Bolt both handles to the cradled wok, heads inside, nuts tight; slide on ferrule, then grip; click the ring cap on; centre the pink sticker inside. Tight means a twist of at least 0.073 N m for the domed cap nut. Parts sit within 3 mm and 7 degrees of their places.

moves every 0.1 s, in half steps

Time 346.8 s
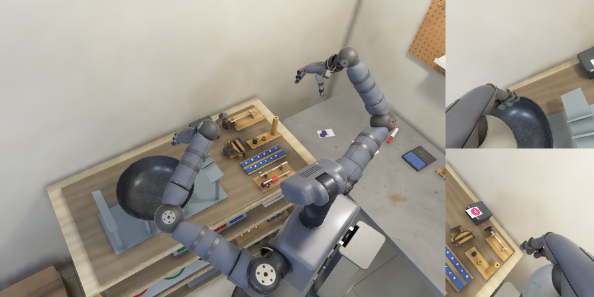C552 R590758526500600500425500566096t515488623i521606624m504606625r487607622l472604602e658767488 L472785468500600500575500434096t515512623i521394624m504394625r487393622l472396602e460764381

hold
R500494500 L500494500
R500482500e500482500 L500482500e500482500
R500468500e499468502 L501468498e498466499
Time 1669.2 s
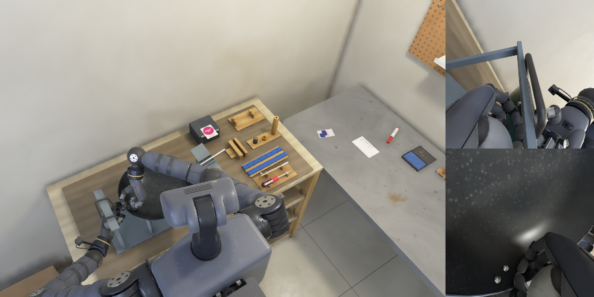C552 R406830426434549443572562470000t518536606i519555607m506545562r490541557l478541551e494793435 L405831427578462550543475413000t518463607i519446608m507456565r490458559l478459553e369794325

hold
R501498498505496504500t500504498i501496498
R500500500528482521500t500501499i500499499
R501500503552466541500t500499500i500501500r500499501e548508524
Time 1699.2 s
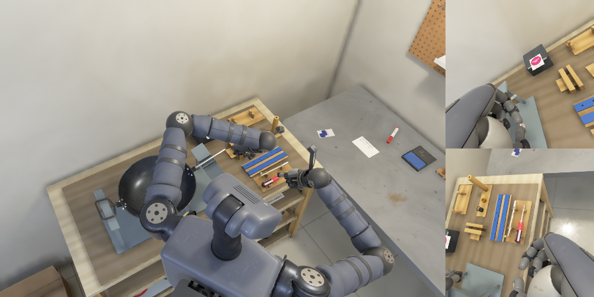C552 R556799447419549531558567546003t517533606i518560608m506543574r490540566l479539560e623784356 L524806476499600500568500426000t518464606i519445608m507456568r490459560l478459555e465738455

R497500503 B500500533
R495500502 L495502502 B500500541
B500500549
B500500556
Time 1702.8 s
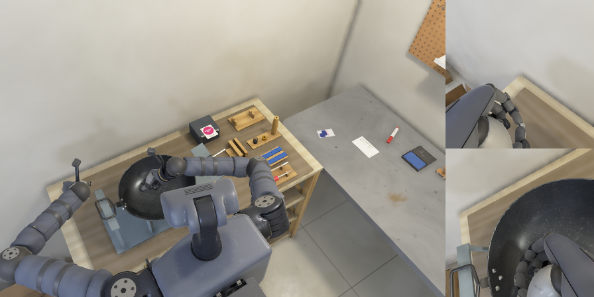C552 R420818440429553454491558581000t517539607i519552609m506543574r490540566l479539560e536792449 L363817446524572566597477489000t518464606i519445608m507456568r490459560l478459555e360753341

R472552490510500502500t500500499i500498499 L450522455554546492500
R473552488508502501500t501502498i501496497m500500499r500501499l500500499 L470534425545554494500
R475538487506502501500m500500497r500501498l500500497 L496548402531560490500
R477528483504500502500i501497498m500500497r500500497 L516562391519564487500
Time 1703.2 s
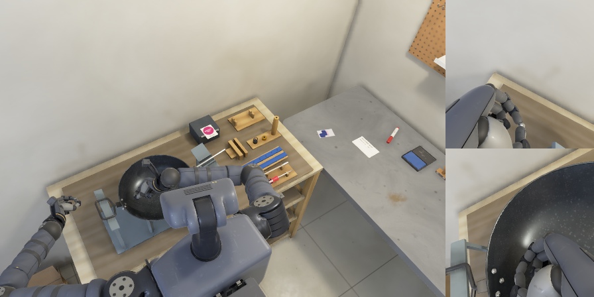C552 R414828437428555457491554584000t518540606i519551607m506543572r490540564l479540558e531799445 L360825430557550566581479446000t518464606i519445608m507456568r490459560l478459555e357760316

R481522485t500502499m500500497r500500497l500500498 L530568395515562481500e502498472
R482518485m500500497l500500498 L539572408510556474500
R483512488r500501498 L551564446509544469500
R487508490m500501499 L556546492516528470500
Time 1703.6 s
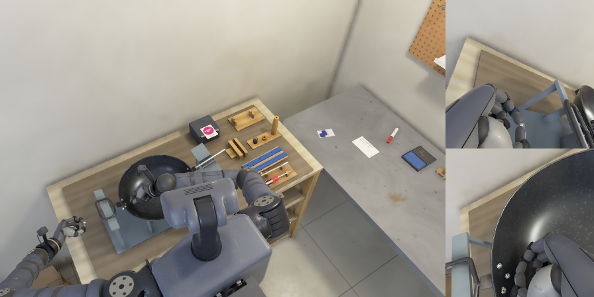C552 R410832434428554457490554584000t518540606i520551607m506543569r490541561l479540555e527801442 L370838414585530544552473419000t518464606i519445608m507456568r490459560l478459555e358764315

R495506496m500501499 L565532525518512471500
L570520540518504471500
L569510542518500471500
Ri500498499 L564504538518500471500
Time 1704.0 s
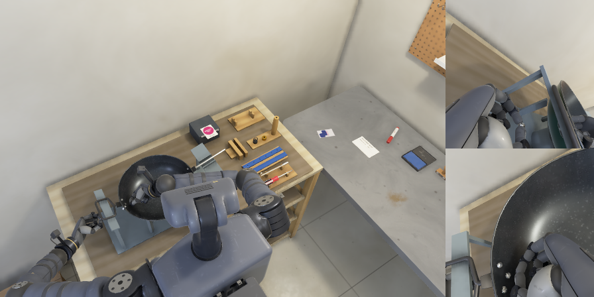C552 R409832434428554457490554584000t518540606i520551607m506544568r491541561l479540555e526802442 L385841422590505543543474413000t518464606i519445608m507456568r490459560l478459555e361777324

L558500533521498472500
L550498529524494476500
L540496523527490479500
Rt500501499 L532492517531488485500
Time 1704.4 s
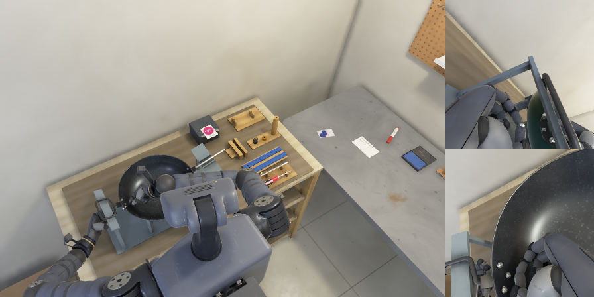C552 R409832434428554457490554584000t518540606i519551608m506544568r491541561l479540555e526802442 L395839428587481546543484411000t518464606i519445608m507456568r490459560l478459555e367789329

L529490513532486488500
L529490513532486488500
L524492511525488489500
L518494508519492493500
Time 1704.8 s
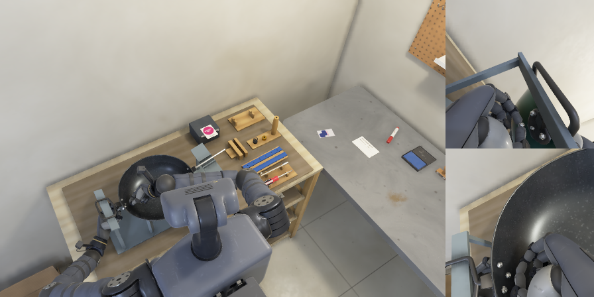C552 R409832434428554457490554584000t517539606i519551608m506544568r491541561l479540555e526802442 L400837430580465548550498414000t518464606i519445608m507456568r490459560l478459555e374800331

L509498504511494496500
hold
hold
R493502497 L504494502
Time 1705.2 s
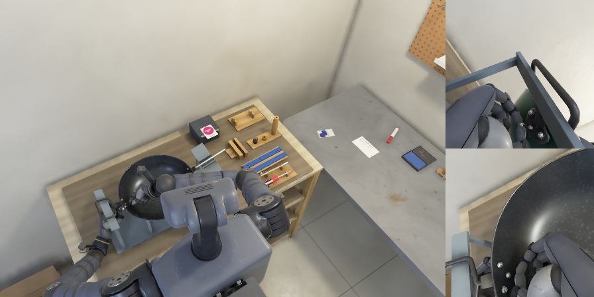C552 R409832434428554457490554584000t517539606i519551608m506544568r491541561l479540555e526802442 L401836431579462548552500415000t518464606i519445608m507456568r490459560l478459555e375802332

R488504497 L506490505497502501500
R486504498 L506490505
R486504498 L505494502e495492506
R488502497 L505496502
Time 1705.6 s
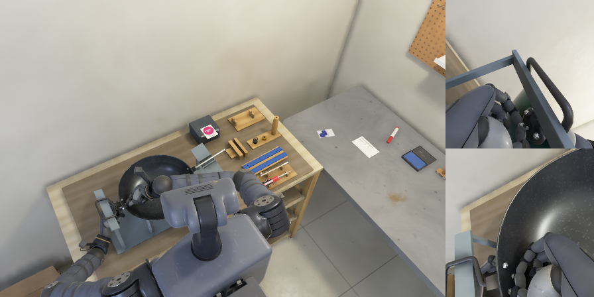C552 R406833433428554457490554584000t517539606i519551608m506544568r491541561l479540555e523802441 L402835432580463548551500414000t518464606i519445608m507456568r490459560l478459555e374801332

R491502496
R493504497 L504500502
R495504496 L504498502
Ri500499499
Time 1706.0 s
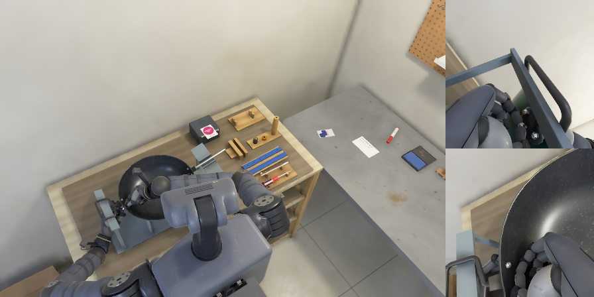C552 R405834433428554457490554584000t517539605i520551607m506544568r491541561l479540555e522803440 L403834432580463548551500414000t518464606i519445608m507456568r490459560l478459555e374800333

Rt501504498i501497498 L502498501
Rt501506497i501495497m500500498r499501498l500501498
Rt501506498i501494498m500500497r499500497
Rr500500497l501501498 L500500500
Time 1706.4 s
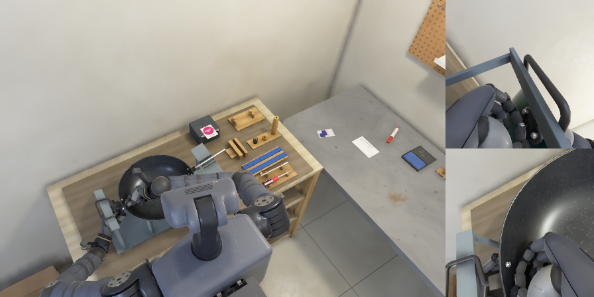C552 R405834432428554457490554584000t518540606i520550607m506544566r490541559l478541553e522803440 L403834432580463548551500414000t518464606i519445608m507456568r490459560l478459555e374800333

Rm500500497r500501497l500501498
Ri500495497m500501498
Rm500501498l500501498 L499500502
Rr500501499 L500498500
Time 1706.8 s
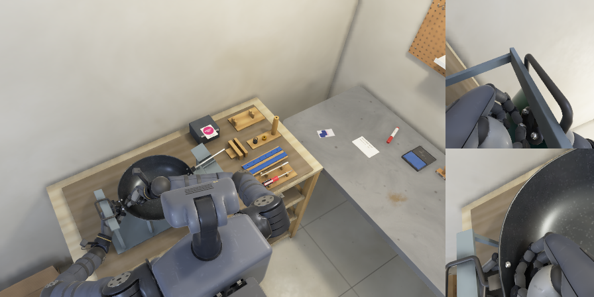C552 R405834432428554457490554584000t517540606i520550607m506545563r490542557l478542551e522803440 L403834432580463548551500414000t518464606i519445608m507456568r490459560l478459555e374800333

hold
L503498499
Li500503498
L502500501
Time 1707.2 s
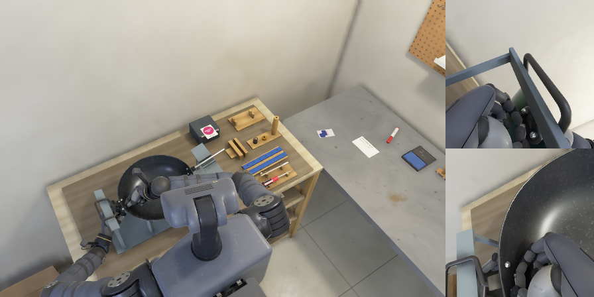C552 R405834432428554457490554584000t517540606i520550607m506545563r490543556l478542551e522803440 L404834432580463548551500414000t518464606i519445608m507456568r490459560l478459555e374800333

L504500502
Rt501504498i501497498m500500499r499501499
Rt500502499i500499499m500500501r499500500l500500501 L501498503
Rt500501499m500499503r500499502l501499502
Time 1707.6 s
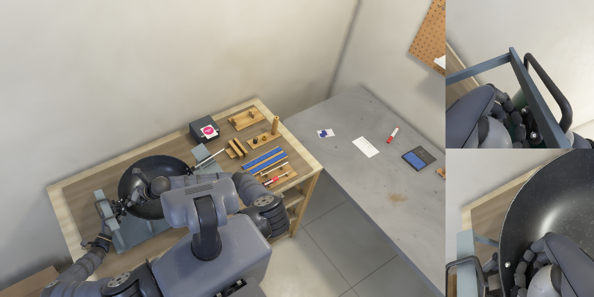C552 R405834432428554457490554584000t517540606i520550607m506545563r489543556l478542551e522803440 L404834433580463548551500414000t518464606i519445607m507456568r490459560l478459555e374800333

Ri500499499m500499504r500499503l501499503 L502496501
Rt501504498i501497498m500499503r500499503
Rt501506497i501495497m500500501r500500501 L502498501
Rm500501498r500500498l500500499
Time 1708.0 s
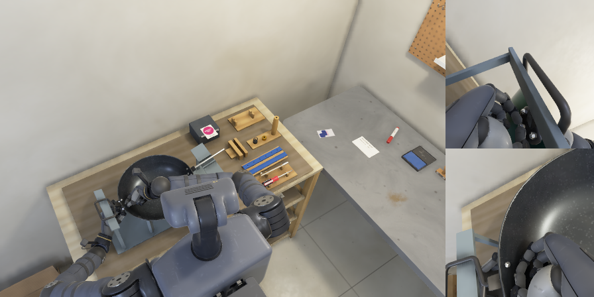C552 R405834432428554457490554584000t517540605i520550606m506544566r490542559l479541554e522803440 L404834433580463548551500414000t518464606i519445607m507456568r490459560l478459555e374800333

Rt501506498i501494498l500501498
Rm500501498r500501498
Rm500500498r500501498
Ri499495497l500500499
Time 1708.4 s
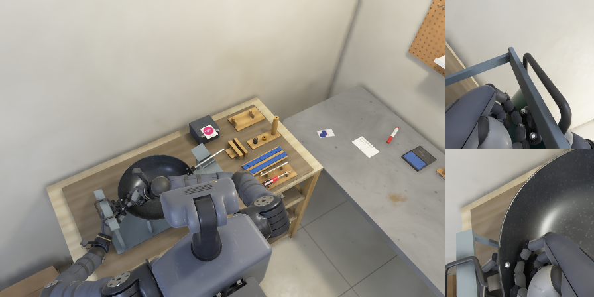C552 R405834432428554457490554584000t517540606i522550607m506545563r490543556l478542552e522803440 L404834433580463548551500414000t518464606i519445607m507456568r490459560l478459555e374800333

hold
R504498500
R510496502
R514496504e512494508 L502500501
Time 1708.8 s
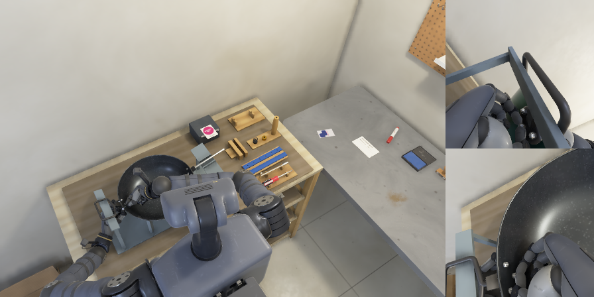C552 R406833433428554457490554584000t517540606i519550607m506545563r490543556l478542551e523803441 L404834433580463548551500414000t518464606i519446607m507456568r490459560l478459555e374800333

R514496504e512492508
R514494504
R512494503
hold
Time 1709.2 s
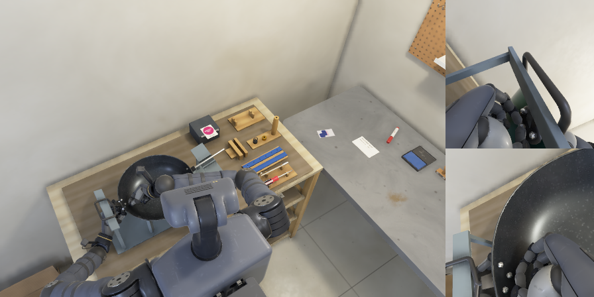C552 R409832433428554457490554584000t517540606i519550607m506545563r490543556l478542551e525801442 L404834433580463548551500414000t518464606i519446607m507456568r490459560l478459555e374800333

hold
R502500501t501502499i500499499
Rt501501499m500500502r500500501l501500501
Rm500499503r500499503l501499502
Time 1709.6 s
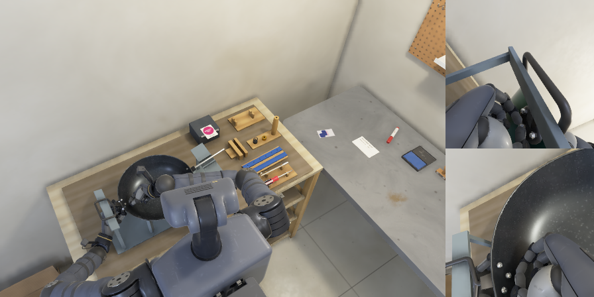C552 R409832433428554457490554584000t517539606i519551607m507545564r490543556l478542551e526801442 L404834433580463548551500414000t518464606i519446607m507456568r490459560l478459555e374800333

R498500499498502499500i500499499m500500502r500499502
R495500498485512493500t500499500i500502500m500500502r500499502l500500502
R490502498472522490500t500496500i499507500m500498504r500500502l500499503
R486504496465526486500t500494500i499510500m500500506r500499507
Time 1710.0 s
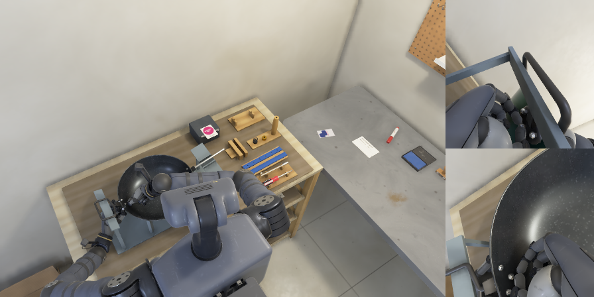C552 R407833433426552457502565576000t517537606i519555607m507543568r490542560l478540554e523802441 L404834433580463548551500414000t518464606i519446607m507456568r490459560l478459555e374800333

R486504496466526487500m500500504l501498505
R489502495480516491500m500500502
R493504497m500500502r500500502l500500503
R496502498498500499500t500499501m500500504
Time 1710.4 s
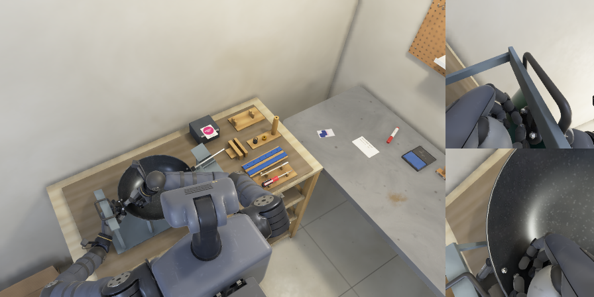C552 R405833432425551458513574566004t517533606i518562608m507543572r490541566l479539559e517803439 L404834433580463548551500414000t518464606i519446607m507456568r490459560l478459555e374800333

R497502497l500500501
R496502498i500499500
R496502498
Rt500501500
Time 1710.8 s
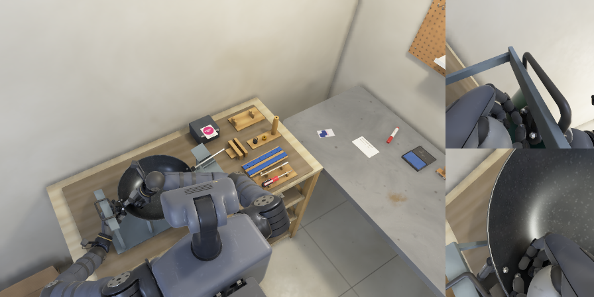C552 R405834432425551458513574566004t517533607i518561607m507544574r490541566l479539560e517803439 L404834433580463548551500414000t518464606i519446607m507456568r490459560l478459555e374800333

hold
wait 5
Ri499500501
Li500502499
hold
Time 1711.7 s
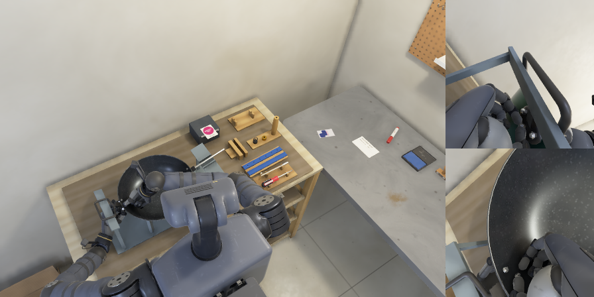C552 R405834432425551458513574566003t517534607i518561608m507544574r490541566l479539560e517803439 L404834433580463548551500414000t518464606i519446607m507456568r490459560l478459555e374800333

hold
R499502497
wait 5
R498500499503500499500
R498500499503502499500
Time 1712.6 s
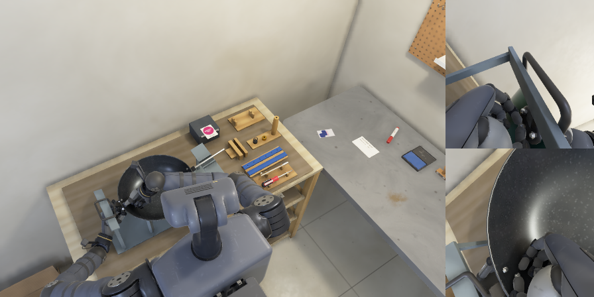C552 R405834432425552458513573567003t517534607i518560608m507544574r490541566l479539560e517803439 L404834433580463548551500414000t518464606i519446607m507456568r490459560l478459555e374800333

hold
hold
Rt500499500
hold
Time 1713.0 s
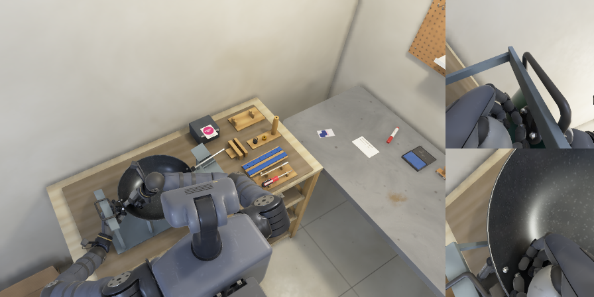C552 R405834432425552459514573567003t517534606i518560608m507544574r490541566l479539560e516803439 L404834433580463548551500414000t518464606i519446607m507456568r490459560l478459555e374800333

hold
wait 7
Ri500501500
Rt501500500
hold
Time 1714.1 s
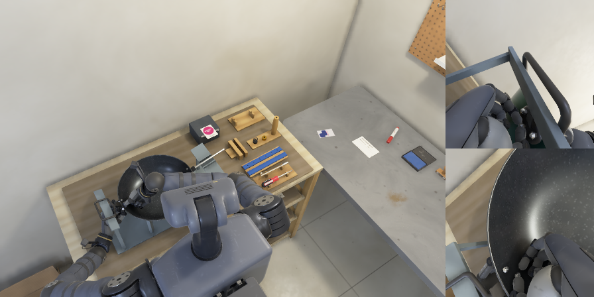C552 R405834432425552459514573567004t518533606i518561608m507544574r490541566l479539560e516803439 L404834433580463548551500414000t518464606i519446607m507456568r490459560l478459555e374800333

hold
hold
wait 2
Rt499500500
hold
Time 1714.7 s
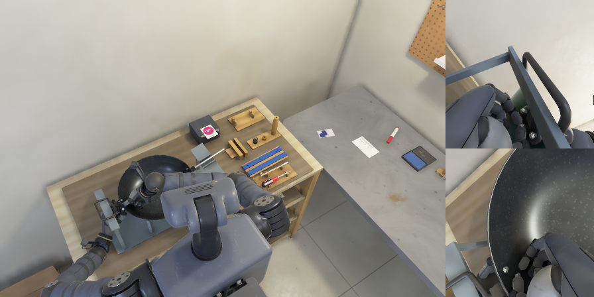C552 R405834432425552459514573567004t518533606i518561608m507544574r490541566l479539560e516803439 L404834433580463548551500414000t518464606i519446607m507456568r490459560l478459555e374800333

hold
hold
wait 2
Ri499500501
hold
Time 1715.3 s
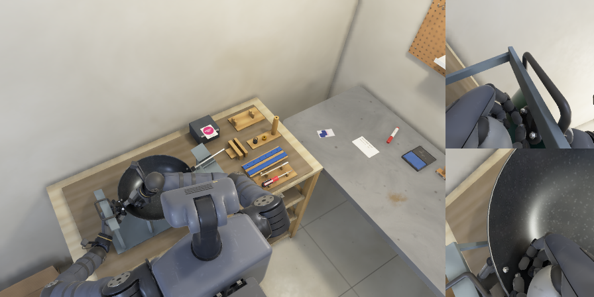C552 R405834432425552459514573567004t517533606i518561608m507544574r490541566l479539560e516803439 L404834433580463548551500414000t518464606i519446607m507456568r490459560l478459555e374800333

hold
hold
hold
Lt501497499i500501500
hold
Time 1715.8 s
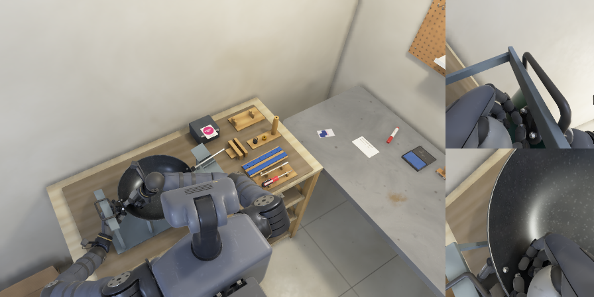C552 R405834432425552459514573567003t517533606i518560608m507544574r490541566l479539560e516803439 L404834433580463548551500414000t518464606i519445607m507456568r490459560l478459555e374800333

hold
hold
Ri499501500
hold
hold
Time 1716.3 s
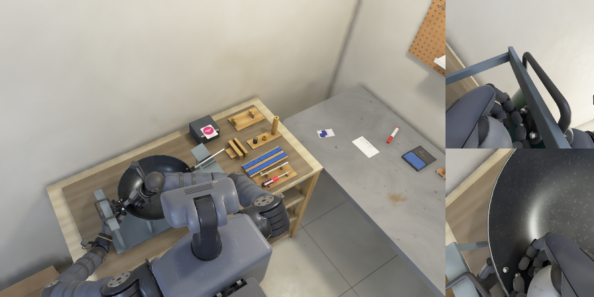C552 R405834432425552459514573567003t517533606i518561608m507544574r490541566l479539560e516803439 L404834433580463548551500414000t518464606i519445608m507456568r490459560l478459555e374800333

hold
hold
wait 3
Rt501500500
hold
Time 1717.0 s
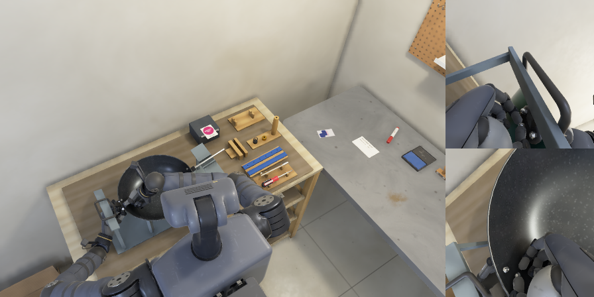C552 R405834432425552459514573567004t518533606i518561608m507544574r490541566l479539560e516803439 L404834433580463548551500414000t518464606i519445608m507456568r490459560l478459555e374800333

hold
hold
Rt499500500
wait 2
R499500497494504495500t500503500i500497500e491492505
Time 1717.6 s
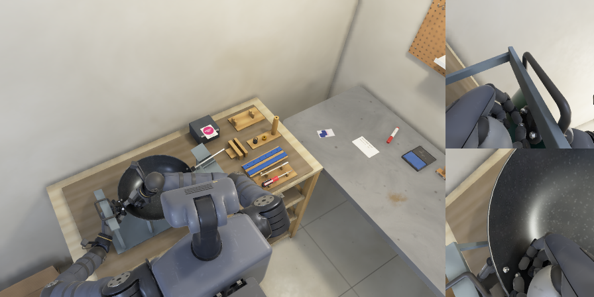C552 R405834432425552459514573567003t517533606i518561608m507544574r490541566l479539560e516803439 L404834433580463548551500414000t518464606i519445608m507456568r490459560l478459555e374800333

R499500497487508490500t500504500i500495500
R498500499490506493500t500504500
Rt500498500i500495500
R500502500i501495500
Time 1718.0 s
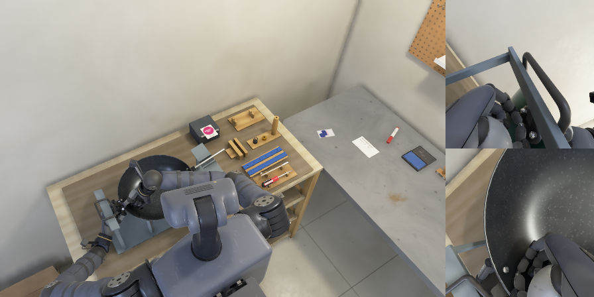C552 R405834432426553459520576561000t517536606i519556608m507544574r490541566l479539560e514802439 L404834433580463548551500414000t518463606i519445608m507456568r490459560l478459555e374800333

R500502500495504496500i500498500
R500500500469520482500t500501499i500499499m500500499
R498498499439538464500t501504498i501499498m500500497r500500498l500501498
R499498497426546456500t501505498i501497498r500500497l501500497
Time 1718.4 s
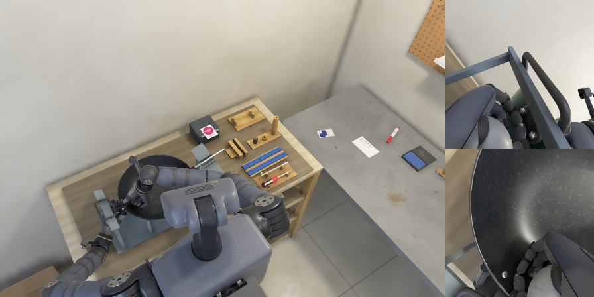C552 R405834432427553457539584538000t517535605i519554607m507544573r490541566l478539559e509801437 L404834433580463548551500414000t518463606i519445608m507456568r490459560l478459555e374800333

R499498497424546455500t501504499m500500497l501500497
R498498499424546455500m500500497r500500497l501500498e437474485
R498498499428542456500m500500497r500500497l500500498
R498498499455526473500i500496497m500500497l500500498e467476496
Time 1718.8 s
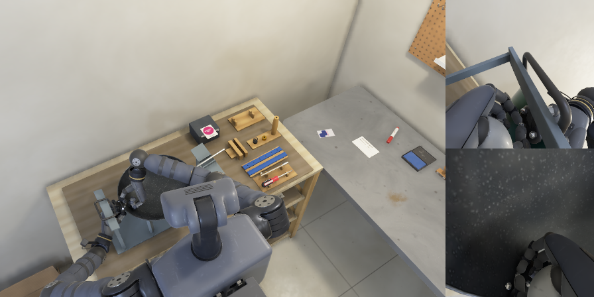C552 R405833431429552452568569474000t517535605i519554608m507544569r490541562l479539556e495796434 L404834433580463548551500414000t519463606i519445608m507456568r490459560l478459555e374800333

R498500499484510491500t501504499i500495497m500500497r500500497l500500498
Lt499498499i500503498
Rt501505498i501494497m500500497r500501497l500501498
hold
